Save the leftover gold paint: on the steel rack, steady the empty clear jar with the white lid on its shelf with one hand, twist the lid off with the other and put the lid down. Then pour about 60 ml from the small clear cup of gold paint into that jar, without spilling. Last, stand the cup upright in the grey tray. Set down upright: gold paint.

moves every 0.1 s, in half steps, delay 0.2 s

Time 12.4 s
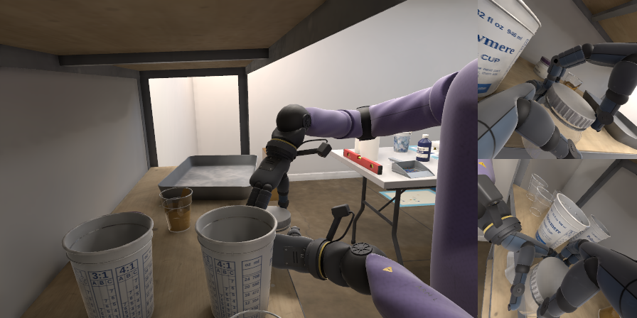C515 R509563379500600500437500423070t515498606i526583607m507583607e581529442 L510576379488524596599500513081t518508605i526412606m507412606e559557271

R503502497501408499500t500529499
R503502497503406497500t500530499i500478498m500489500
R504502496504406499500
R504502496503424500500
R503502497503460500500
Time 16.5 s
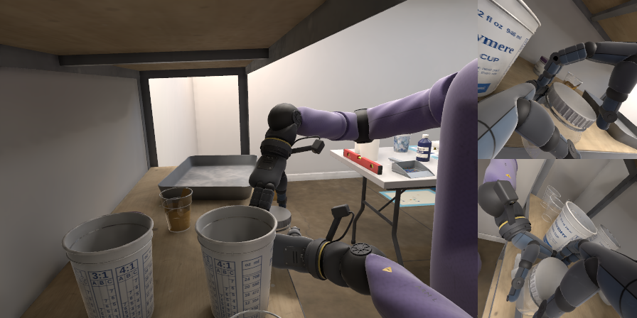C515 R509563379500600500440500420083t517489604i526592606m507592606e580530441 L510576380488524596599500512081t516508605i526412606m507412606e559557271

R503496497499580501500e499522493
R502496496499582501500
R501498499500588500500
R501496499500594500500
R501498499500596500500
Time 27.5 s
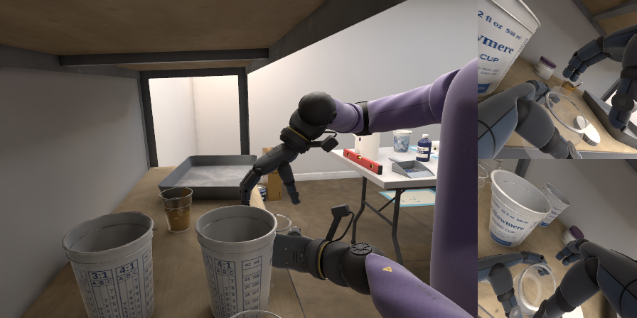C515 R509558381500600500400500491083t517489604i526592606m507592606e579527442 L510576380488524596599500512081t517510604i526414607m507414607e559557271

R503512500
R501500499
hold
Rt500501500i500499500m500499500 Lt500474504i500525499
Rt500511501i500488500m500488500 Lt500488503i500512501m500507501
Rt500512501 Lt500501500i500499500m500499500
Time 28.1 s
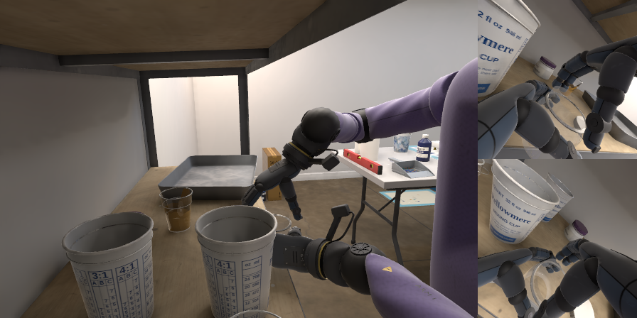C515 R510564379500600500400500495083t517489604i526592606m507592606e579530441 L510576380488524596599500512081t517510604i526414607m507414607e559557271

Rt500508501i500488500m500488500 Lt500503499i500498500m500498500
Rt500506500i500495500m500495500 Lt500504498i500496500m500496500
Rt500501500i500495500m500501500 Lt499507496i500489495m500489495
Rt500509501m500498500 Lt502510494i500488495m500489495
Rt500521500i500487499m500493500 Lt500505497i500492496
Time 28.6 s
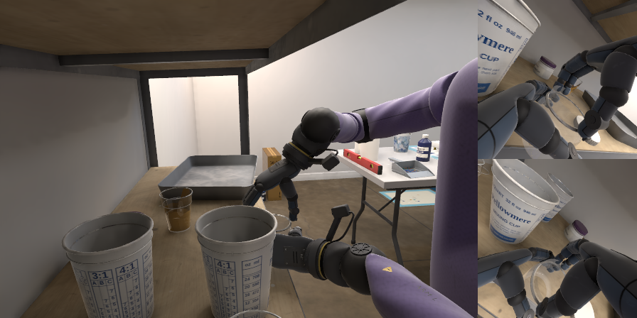C515 R509564379500600500400500495066t517499605i526580607m507580607e579530441 L510576380488524596599500512083t517514603i526411607m507411607e559557271

Rt501532498i500479498m500489500 Lt500500499
Rt501533497i500477497m500488499 Lt500498501
Rm500487500
R501496499t501531497i500478497m500488499 L501494499
Rt501530497 Lt499500500
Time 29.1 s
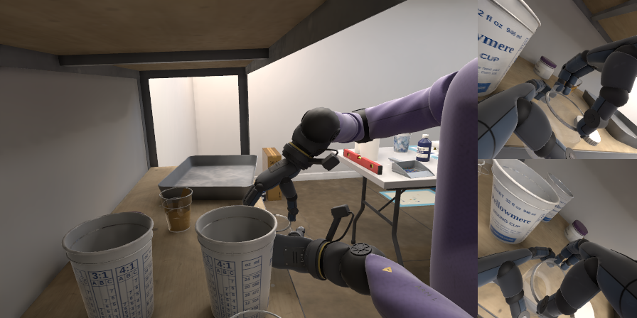C515 R510564379500600500400500495063t517502606i526580607m507580607e579530441 L510576380488524596599500512083t517520600i526400602m507400602e559557271

Rt501529497i500479497
L503496497
Ri500480498 L509492486500496500500
Rt500528498m500489500 L519490470500488500500
R500486497t500527498i500481498 L529488458500480500500
R499470499t500526498m500490500 L535484452501478501500
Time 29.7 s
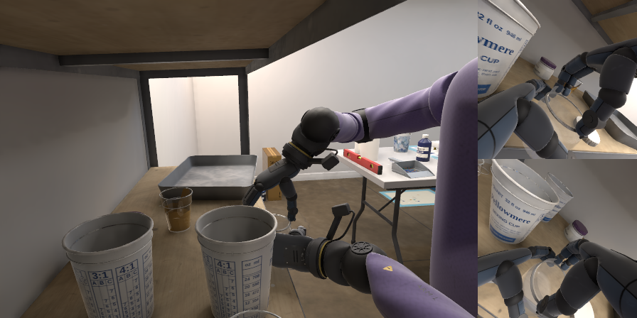C515 R509564379500600500400500495063t517501606i526580607m507580607e579530441 L511575379487524596599500513083t517519600i526400602m507400602e559558270

R481468506 L533484456501480501500e515522475
R458478516 L530486465500484500500
R439488525i500482498 L522490477500490500500
R431494528
R439504525
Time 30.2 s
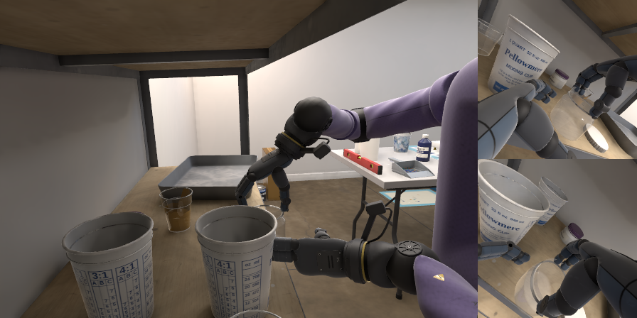C515 R504559381500600500400500495063t517501606i526580607m507580607e576530440 L518572368470524592595500531083t517519600i526400602m507400602e563564263

R455516519
R474522510 L503496497
R491522502e497504497
R501516499
hold
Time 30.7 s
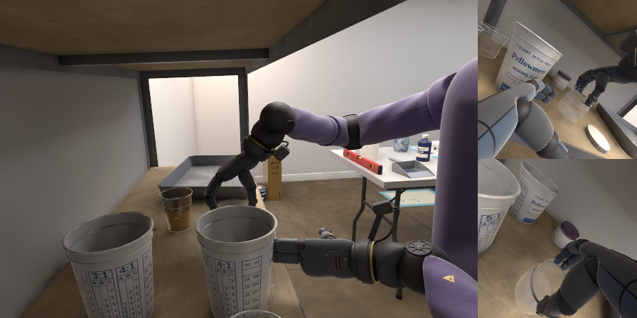C515 R490562387500600500400500494063t517501606i526580607m507580607e571533436 L519571367468524592595500533083t517520600i526400602m507400602e564565262

hold
Rt499518500i500487499m500493500
Rt500505500i500496500m500498500
Rt500499500i500501500m500501500
Rt500497500i500503500m500503500
Rt500495500i500505500m500505500
Rt500488498i500511500m500510500
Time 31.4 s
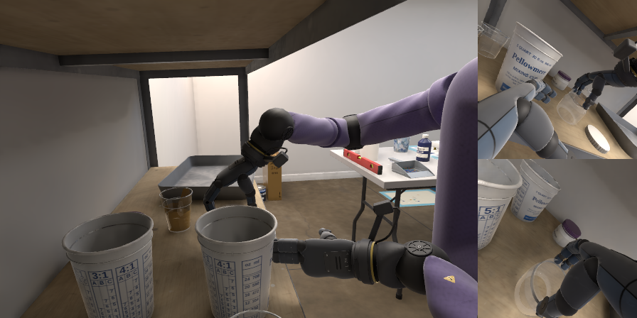C515 R489564387500600500400500494065t517500605i526581606m507581606e571533436 L519571367468524592595500533083t517520600i526400602m507400602e564565262

Rt500491498i500509500m500510500
Rt500495499m500506500
hold
hold
hold
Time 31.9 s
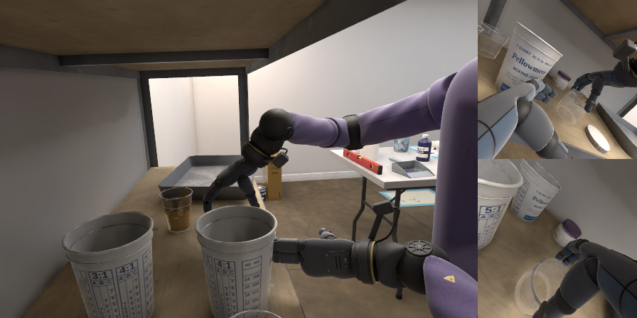C515 R489564387500600500400500494083t517489604i526591607m507591607e571533436 L519571367468524592595500533083t517520600i526400602m507400602e564565262

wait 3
R501496499
hold
R501488499
R501464504496502501500
R502446514490504501500
R501454531477508502500
R499472547467510503500
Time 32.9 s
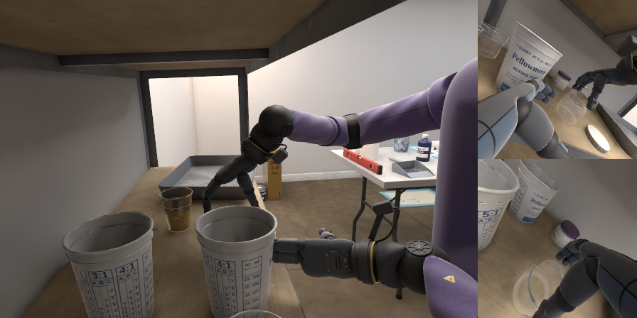C515 R489561387500600498400500495083t517489604i526592607m507592607e571532436 L519571367468524592595500533083t517520600i526400602m507400602e564565262

R496478558466512504500
R489476566466512504500 L501498499
R486472574466512504500
R482472578466514504500
R478478574466514504500
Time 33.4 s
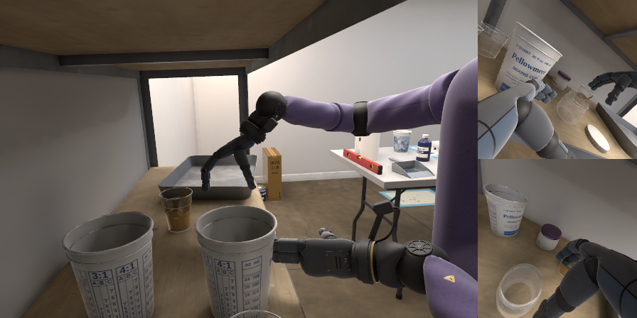C515 R487553400497596471400498505083t517489604i526592607m507592607e580525443 L519571367468524592595500533083t517520600i526400602m507400602e564565262

R474490567464512502500
R469506558464512502500
R462520548466512504500
R456534537466512504500
R453546529466512504500
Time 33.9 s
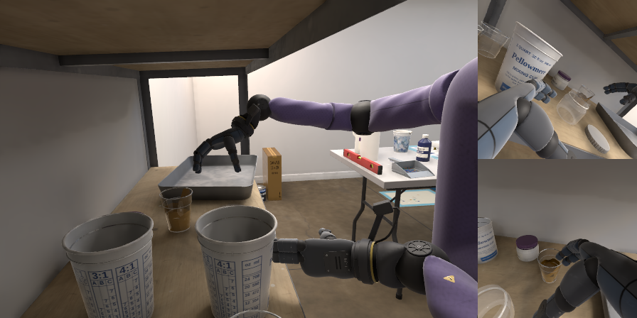C515 R479549419490580441401500517083t517489604i526592607m507592607e581526443 L519571367468524592595500533083t517520600i526400602m507400602e564565262

R455550522467512503500
R458548519472512501500
R467540514477510502500
R477528510483508502500
R490512504
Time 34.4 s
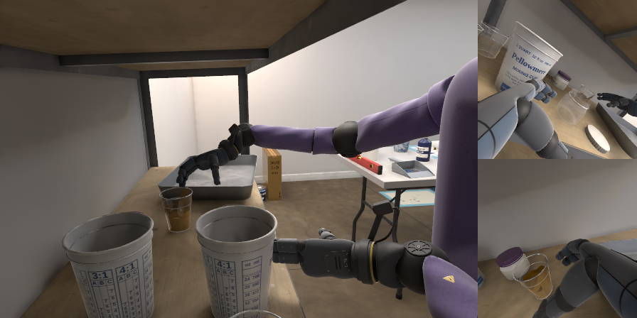C515 R465561427481557420404505526083t517489604i526592607m507592607e567538431 L519571367468524592595500533083t517520600i526400602m507400602e564565262

hold
R503498497500500500500
hold
hold
hold
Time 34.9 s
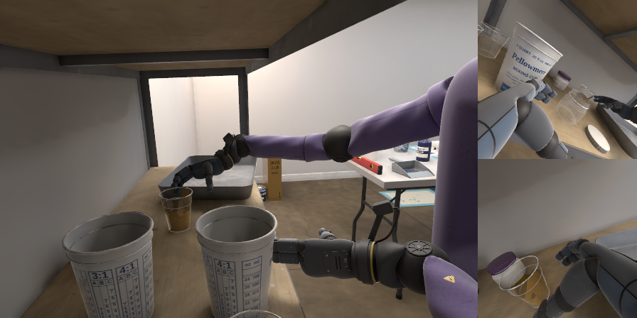C515 R462565428479550416404507529083t517489604i526592607m507592607e560538427 L519571367468524592595500533083t517520600i526400602m507400602e564565262

hold
R506494497
hold
hold
hold
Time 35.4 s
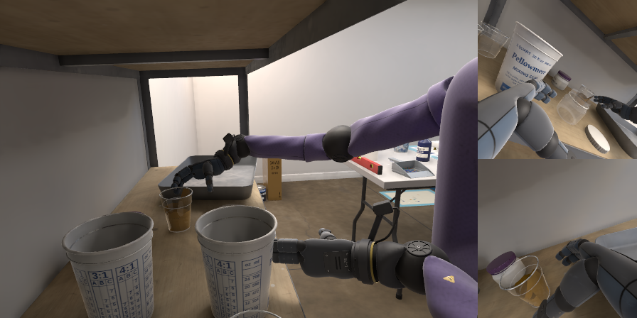C515 R462565428479550416404507529083t517489604i526592607m507592607e561538427 L519571367468524592595500533083t517520600i526400602m507400602e564565262

R497496481
R489496464
R487502453
R486504451
R486508451
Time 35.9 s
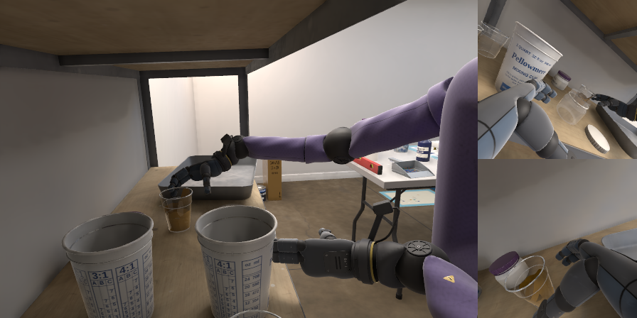C515 R460565423479550416404507529083t517489604i526592607m507592607e561540426 L519571367468524592595500533083t517520600i526400602m507400602e564565262

R488510454
R492508461
R494506470
R498502483
hold
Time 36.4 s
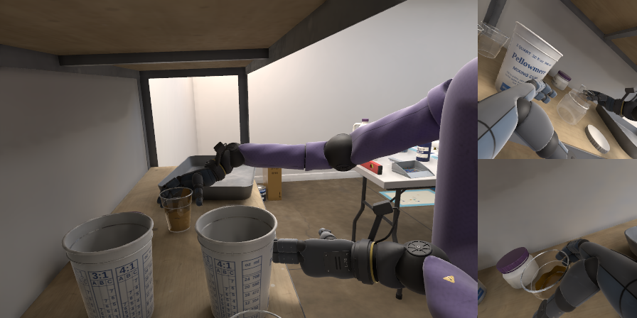C515 R456568412479550416404507529083t517489604i526592607m507592607e561543423 L519571367468524592595500533083t517520600i526400602m507400602e564565262

hold
Rt500505502i500494500m500494500
Rt500511502i500488500m500488500
Rt500511501i500488500m500488500
Rt500512500i500489500m500489500
Rt500505500i500501500m500499500
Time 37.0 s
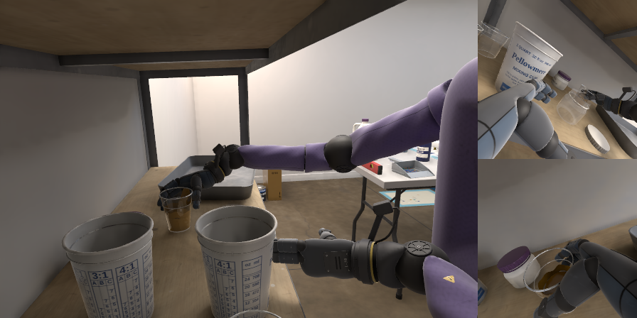C515 R456568411479550416404507529072t517496606i526584607m507584607e560544423 L519571367468524592595500533083t517520600i526400602m507400602e564565262

Rt500503501i500498500m500499500
Rt501509502i500493500m500497500
Rt501514502i500488500m500495500
Rm500495500
Rt500514500i500487499m500494500
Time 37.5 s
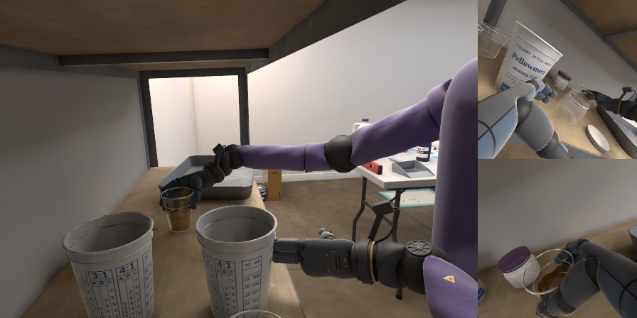C515 R456568411479550416404507529063t517501606i526580607m507580607e560544423 L519571367468524592595500533083t517520600i526400602m507400602e564565262

hold
Rm500494500
hold
hold
hold
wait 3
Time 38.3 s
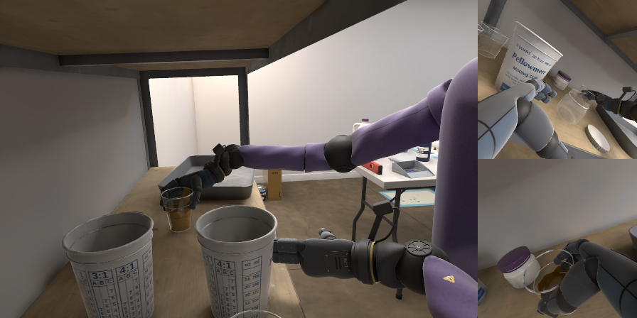C515 R456568411479550416404507529060t517503606i526579607m507579607e560544423 L519571367468524592595500533083t517520600i526400602m507400602e564565262

R503494497
R503478497
R507460496503500503500
R526454493511500509500e538488536
R546456488519500512500t502512500
R560460483525500515500
R566464481527500518500
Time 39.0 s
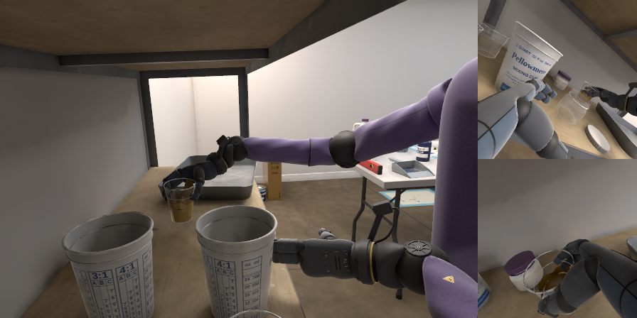C515 R459562410476554419404502529060t516503606i526579607m507579607e565542427 L519571367468524592595500533083t517520600i526400602m507400602e564566262

R563468481526498517500
R558470480525498515500
R548474481521498514500
R538480485514498509500
R522488491507498505500
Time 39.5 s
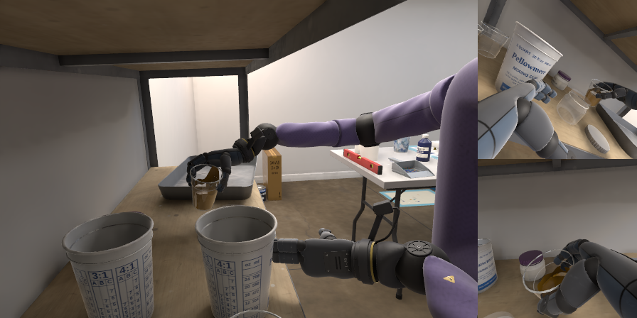C515 R475554407466567434406480528060t517503606i526578607m507578607e585533441 L519571367468524592595500533083t517520600i526400602m507400602e564566262

hold
hold
hold
hold
hold
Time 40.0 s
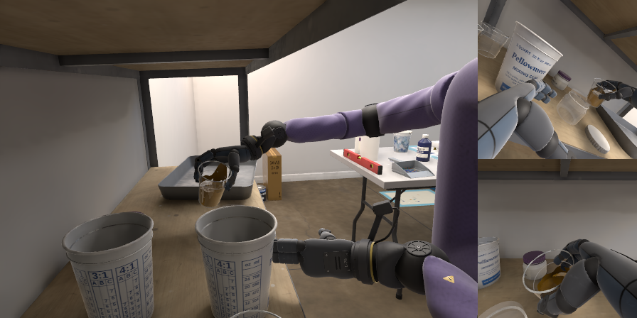C515 R479553406464569437407475526060t517503606i526578607m507578607e589527444 L519571367468524592595500533083t517520600i526400602m507400602e564566262

hold
R502498496
hold
hold
hold
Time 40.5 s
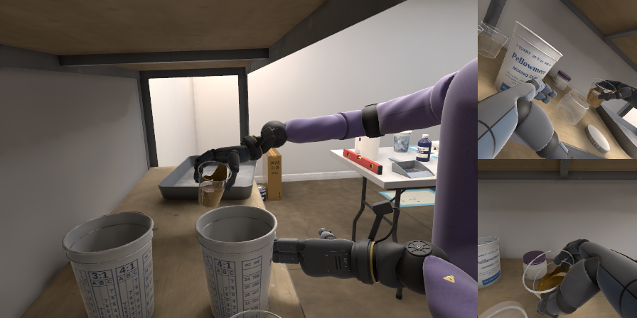C515 R479553406465569437407476526060t517503606i526578607m507578607e589527444 L519571367468524592595500533083t517520600i526400602m507400602e564566262

hold
hold
hold
hold
hold
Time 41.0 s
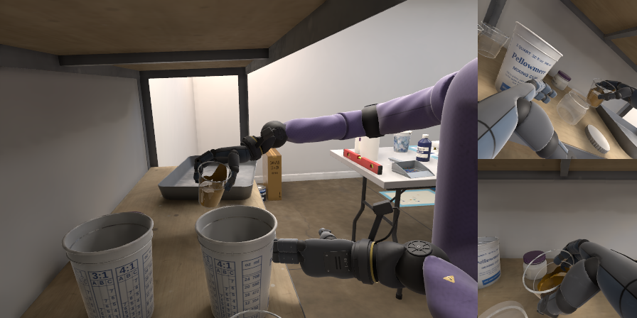C515 R478553406465569437407476526060t517503606i526578607m507578607e589527444 L519571367468524592595500533083t517520600i526400602m507400602e564566262

hold
hold
hold
hold
hold
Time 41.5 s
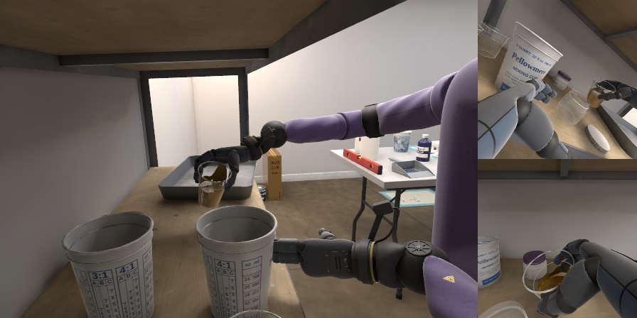C515 R478553406465569437407475526060t517503606i526578607m507578607e589527444 L519571367468524592595500533083t517520600i526400602m507400602e564566262

hold
hold
hold
hold
hold
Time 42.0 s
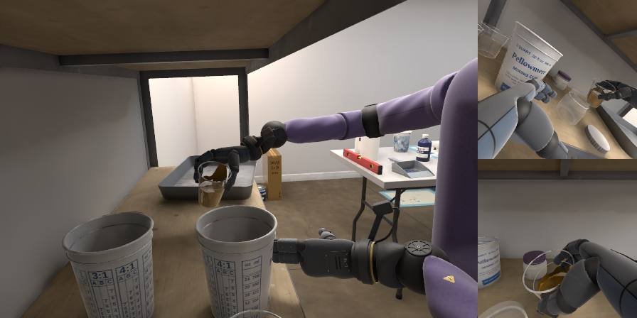C515 R478553406465569437407475526060t517503606i526578607m507578607e589527444 L519571367468524592595500533083t517520600i526400602m507400602e564566262

hold
hold
hold
hold
hold
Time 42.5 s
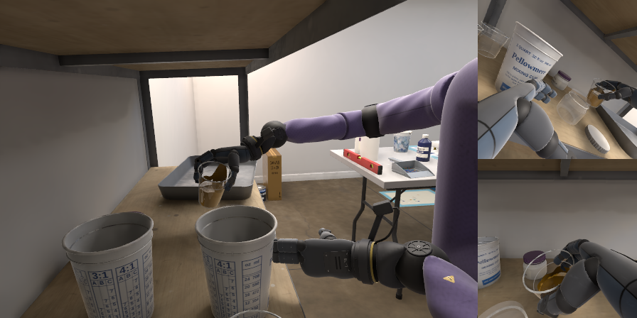C515 R478553406465569437407475526060t517503606i526578607m507578607e589527444 L519571367468524592595500533083t517520600i526400602m507400602e564566262

hold
Rt502513500
hold
hold
hold
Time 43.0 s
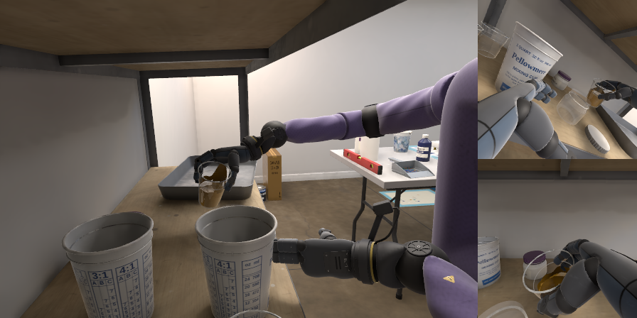C515 R478553406465569437407475526060t517503606i526578607m507578607e589527444 L519571367468524592595500533083t517520600i526400602m507400602e564566262

hold
hold
hold
hold
hold
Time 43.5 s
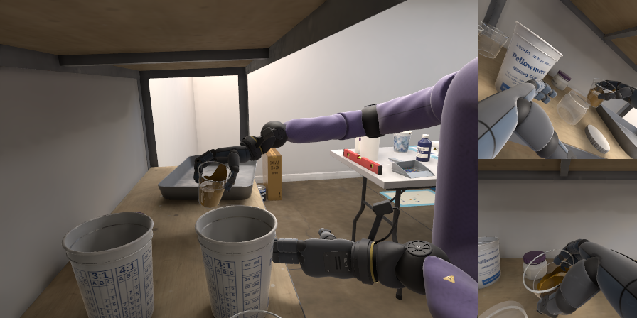C515 R478553406465569437407475526060t518503606i526578607m507578607e589527444 L519571367468524592595500533083t517520600i526400602m507400602e564566262

hold
hold
hold
R505490490510500505500
R508484482518500508500
